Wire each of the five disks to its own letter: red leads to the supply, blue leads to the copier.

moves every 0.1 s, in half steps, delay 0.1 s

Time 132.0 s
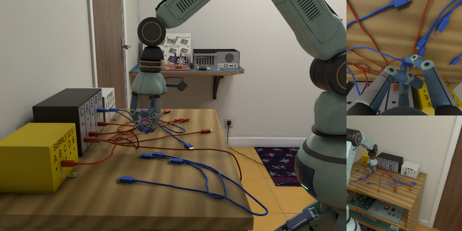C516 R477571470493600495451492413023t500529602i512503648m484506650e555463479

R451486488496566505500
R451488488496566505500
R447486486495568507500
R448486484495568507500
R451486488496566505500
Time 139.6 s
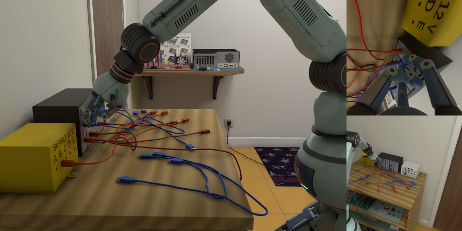C516 R441566463444581515422442523022t500529602i510498645m482503649e548470471

R498508499501498503500
R498502499
R496494500
R496498500
R496506499
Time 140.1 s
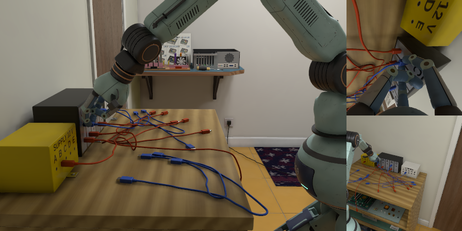C516 R441566463442580515423440522022t500529602i510498645m482503649e548470471

R496504499
R496498500
hold
hold
hold
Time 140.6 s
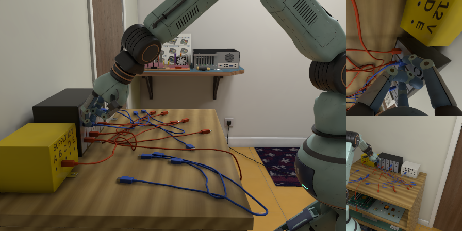C516 R441566463442580515423440522022t500529602i510498645m482503649e548470471

R498496499
R497494501
R497500501
R498506499
R498502499
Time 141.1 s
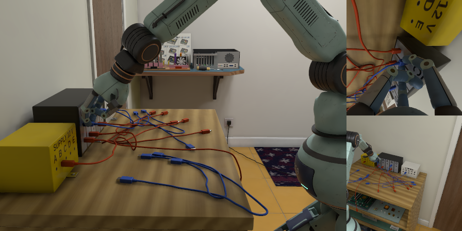C516 R441566463442580515423440522022t500529602i510498645m482503649e548470471

R498494499
R497498501
R497506501
R498502499
R498494499
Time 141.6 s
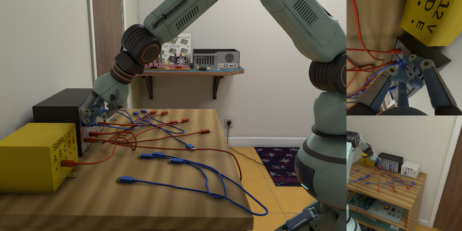C516 R441566463442580515423440522022t500529602i510498645m482503649e548470471

R496498499
R498506499
R498504499
R496500500
R496498500
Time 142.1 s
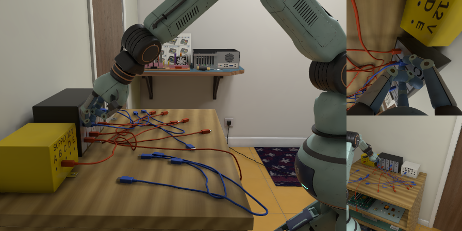C516 R441566463442580515423440522022t500529602i510499645m482503649e548470471

hold
hold
R498496499
hold
R497502501
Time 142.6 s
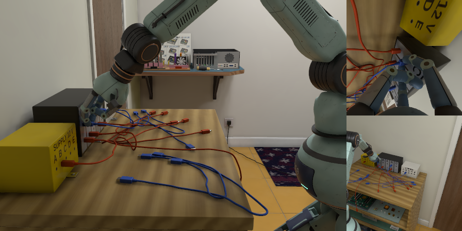C516 R441566463442580515423440522022t500529602i510499645m482503649e548470471

R497506501
R498502499
R497496501
R496500500
R496506500
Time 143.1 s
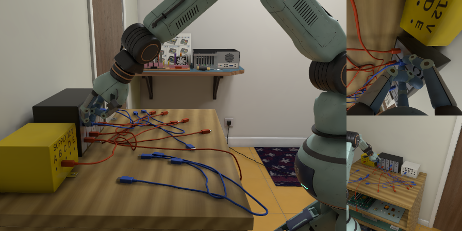C516 R441566463442580515423440522022t500529602i510498645m483503649e548470471

R497504501
R497500501
R502502501
R506502500
R506502500
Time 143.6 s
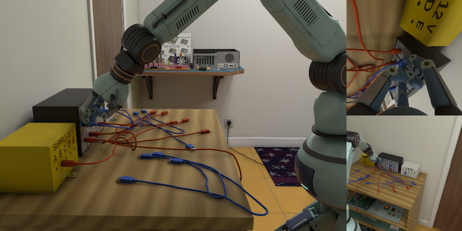C516 R441566463442580515423440522022t500529602i511499645m483504649e548470471

hold
hold
hold
Rt500499498i507504500m494504500
Ri508505499m490506500
Ri508505499m491505499
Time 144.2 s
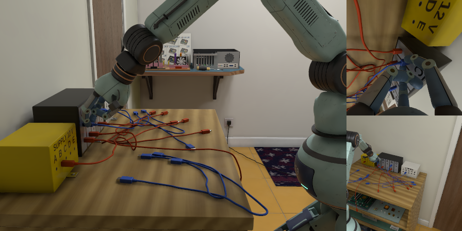C516 R442566463442580515423440522025t500528601i513502645m482507649e549469472

Ri509506500m494504500
Rt500500501i503505501m500502499
Ri500504502m503501499
Rt500501502i497502501m504501498
hold
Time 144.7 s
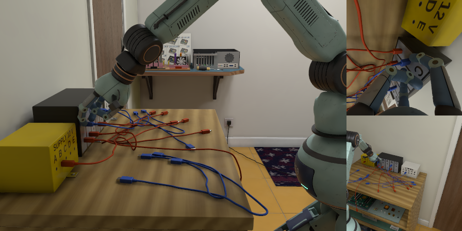C516 R442566463442580515423440522035t500528601i520510646m477512648e549469471

Rt500500501
hold
hold
R504486500
R511470504498502499500
R524466516496512499500
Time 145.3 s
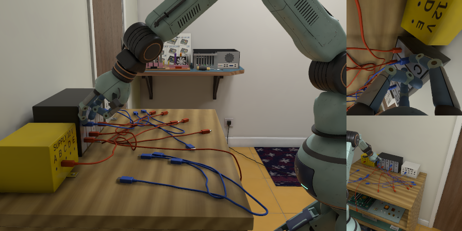C516 R442564463442580515423440523033t500528603i518510646m479512647e549469472

R535474531493524497500
R547490550486540497500
R558504567485554494500
R561510575483560494500
R561512575481560493500
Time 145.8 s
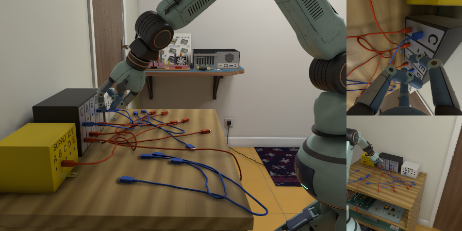C516 R455561476451584524435447554033t500528603i518510646m479512647e557462475

R563510576481560493500
R561510575483558494500
R561512575483560494500
R561512575482560491500
R563512577481560493500
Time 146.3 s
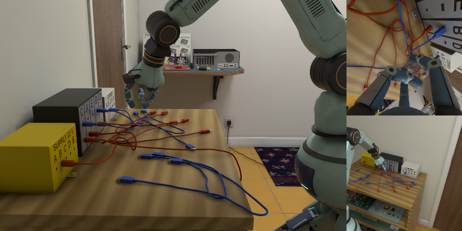C516 R473564497472591530474463589033t500528603i518510646m479512647e561459481

R561510577483558494500
R561510577483558494500
R561512577481558493500
R563512577481560493500
R561512575484558492500
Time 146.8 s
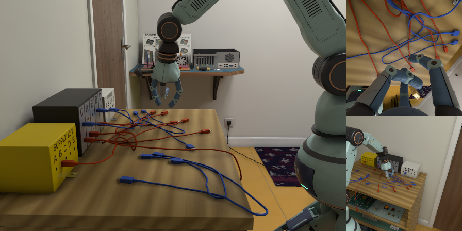C516 R490568519493597522526480595033t500528603i518510646m479512647e564458488

R558510571486554492500
R553510567485550494500
R542508552489540496500
R528504534493526497500
R513502516496512499500
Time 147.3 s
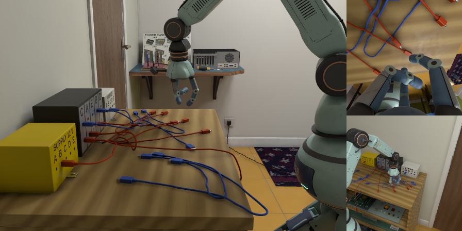C516 R505570535505599509564490576033t500528603i518510646m479512647e564458497

hold
hold
Rm503498500
R500500500
hold
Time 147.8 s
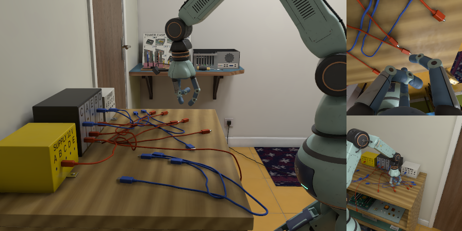C516 R506570536506600507567491574032t500528603i518510646m480511647e564459498

hold
hold
hold
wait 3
R500516500
R498532499501498498500
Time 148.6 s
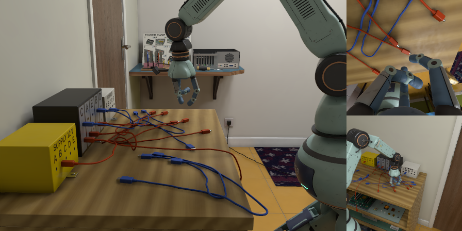C516 R506570536506600507566490574031t500528603i518510646m482510647e564459498

R496552499501496498500
R494564498500496500500
R497556497
R499538497500498500500
R500520500
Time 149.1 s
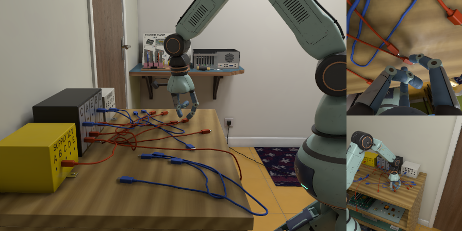C516 R505584536507599508565490576031t500528603i518510646m482510647e558464501

hold
R500500500
Rm500501500
hold
R500498500m500502500
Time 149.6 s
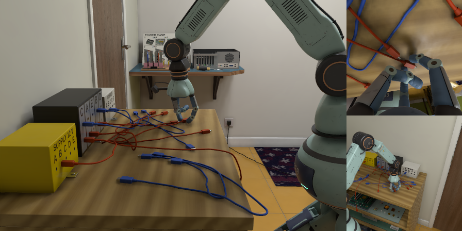C516 R505586536507599508564490576031t500528603i518510646m482510647e556465501

hold
R500498500m500501500
Rm500499500
hold
hold
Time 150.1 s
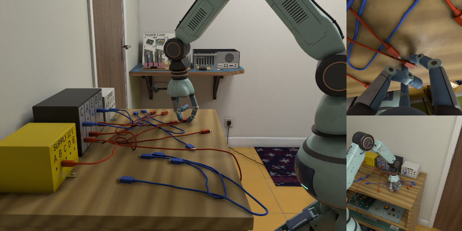C516 R505586536507599508564490576031t500528603i518510646m482511647e556465501

Ri492496501m508495500
Ri483491491m517490491
Ri483491491m517490491
Ri483491490m516491490
Ri482495489m518495489
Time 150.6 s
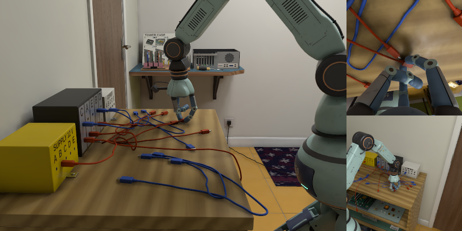C516 R505586536507599508564490576019t500528603i512503644m488503644e556465501

Ri481498489m519497489
Rt500500499i481500489
Ri481500490
hold
hold
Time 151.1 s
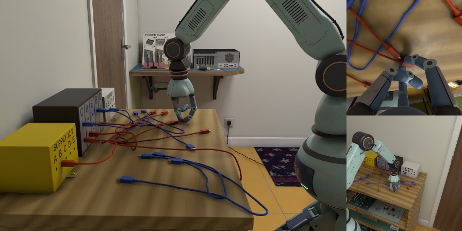C516 R505586536507599508564490576018t500528602i511501643m488501643e556465501

R497482497
R493466491500498500500
R489462483500488500500
R484466475500472500500
R482476468502454501500
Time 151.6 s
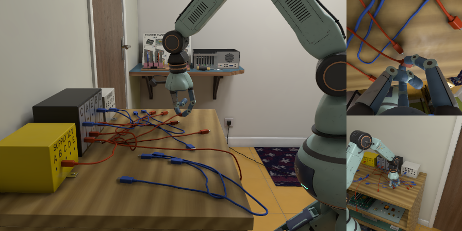C516 R503579533506599508559490580018t500528602i511501643m488501643e559462499

R481486465502440501500
R481492461502432501500
R482496459502430501500
R480496458502432501500
R480496458502432501500
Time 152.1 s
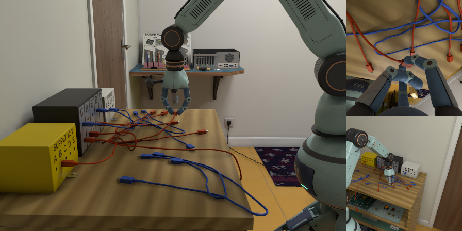C516 R498576523499599512504488599018t500528602i511501643m488501643e561460494

R480498458500432500500
R481496461500432500500
R481496461502432501500
R480496458501430503500
R480496458501432503500
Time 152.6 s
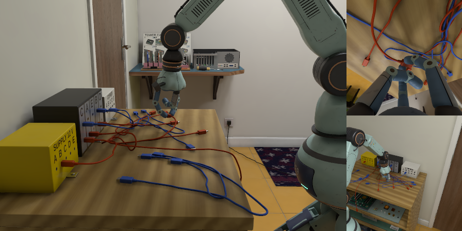C516 R492575511491599511443486581018t500528602i511501643m488501643e563458490

R479496460500432500500
R479496460500430500500
R479496460499430504500
R481496461499432504500
R481496461499432502500
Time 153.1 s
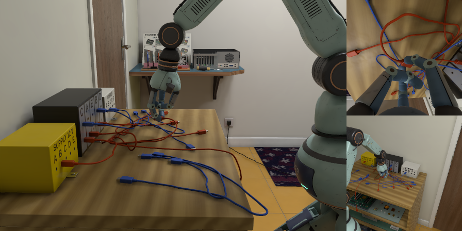C516 R486574500484599504406484529018t500528602i511501643m488501643e563458487

R479498460499432502500
R479498460497432503500
R479496460497430503500
R481496461499432502500
R479496460499432502500
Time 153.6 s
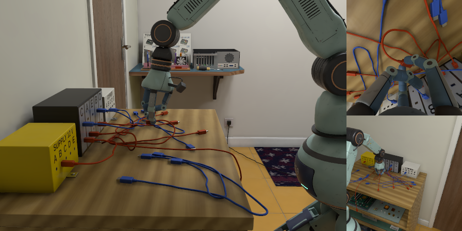C516 R480573488484598492408482466018t500528602i511501643m488501643e560460486

R479496460499430504500
R478496462499430504500
R478496457499436502500
R469494437499460502500
R457494417497486501500
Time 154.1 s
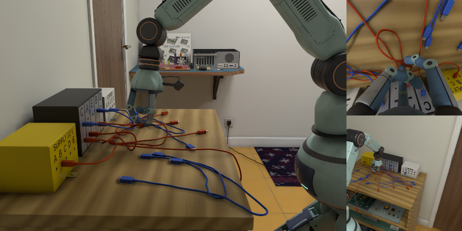C516 R474572476490598483445480419018t500528602i511501643m488501643e555464485

R454494408
R453494405500500500500
R451494404
R452496407
R453500405
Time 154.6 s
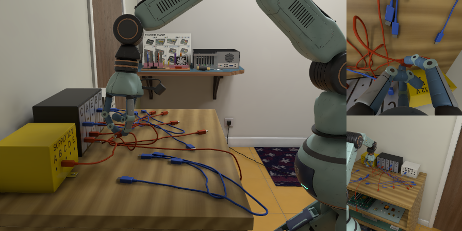C516 R462570450490598483448480417018t500528602i511501643m488501643e546471475

R453500411499504502500
R459498439499522502500
R469494473499542502500
R481492499499556502500
R489492513499566504500
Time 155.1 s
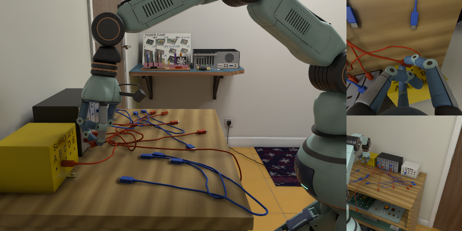C516 R451569434486598485431480430018t500528602i511501643m488501643e539481466

R492494521499570504500
R493494523499568502500
R494498521502568501500
R492506521502566501500
R488520519499548502500
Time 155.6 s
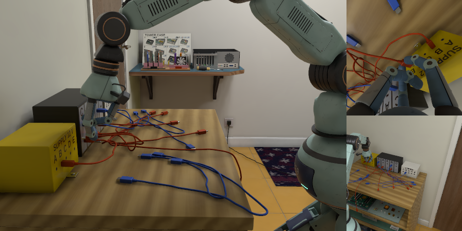C516 R449568440479598497403478486018t500528602i511501643m488501643e541479466

R485532518499530502500
R485538511500514500500
R488538504
R493522502
R497508501
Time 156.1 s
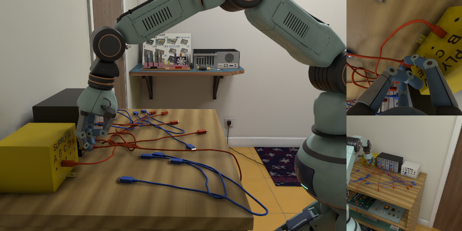C516 R445577443478598501403478505018t500528602i511501643m488501643e537484465

hold
hold
R496500500503496508500t500500501
R491500501506494513500
R492498499503496510500t500500498
R492500499501498503500
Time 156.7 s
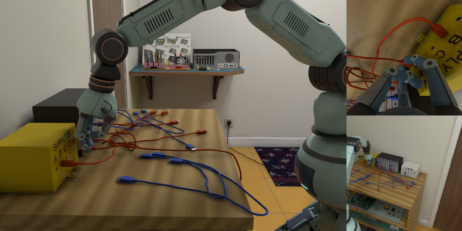C516 R444577444473596502404473502018t500528603i511501643m488501643e537484465

R493502502
R493502502
R494500500499500504500
R494500500499500508500
R493500502500500511500
